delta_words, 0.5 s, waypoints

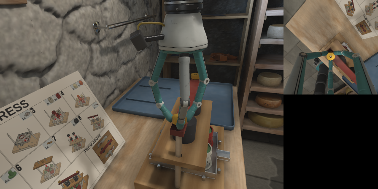R 64 219 327, 0 100 1, 6 -1 100, 22, tips 0 -17 198, 15 8 199, -16 9 199. Base. Camera 453, -3 43 90, 100 6 0

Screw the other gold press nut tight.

R right 2 up 3 away 1 ccw 24 open 3t500498500i502501501m498501501 B500500500
